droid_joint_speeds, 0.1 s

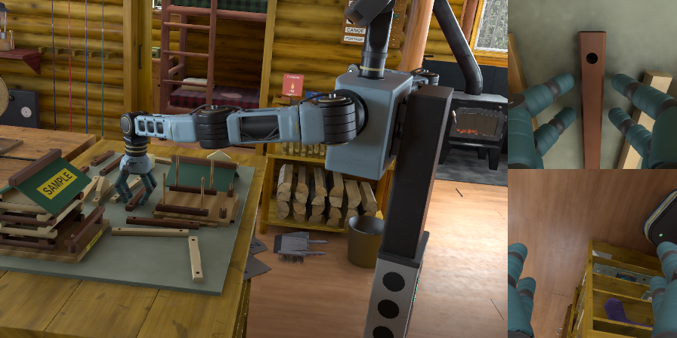R joints 91 118 -91 93 -90 89 29, 232 -648 134, 0 0 -100, -59 81 0, 112, tips 19 -66 131, 19 66 131, -19 66 131, -19 -66 131. L joints 78 17 -89 37 -95 79 38, 628 210 31, 0 0 -100, 95 31 0, 33, tips 19 24 131, 19 -24 131, -19 -24 131, -19 24 131. Torso joints 774. Base. Camera -209 1324 629, 37 -87 -34, -91 -42 8

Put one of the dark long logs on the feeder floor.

[0.00, 0.00, 0.00, 0.00, 0.00, 0.00, 0.01, 0.00, 0.000, 0.000, 0.000, 0.000, 0.000, 0.000, 0.000, 0.000, 0.000, 0.000, 0.000, 0.000, 0.00, -0.01, 0.00, -0.02, 0.00, 0.00, -0.01, 0.71, 0.000, 0.000, 0.000, 0.000, 0.000, 0.000, 0.000, 0.000, 0.000, 0.000, 0.000, 0.000, 0.000, 0.000, 0.000, 0.00]
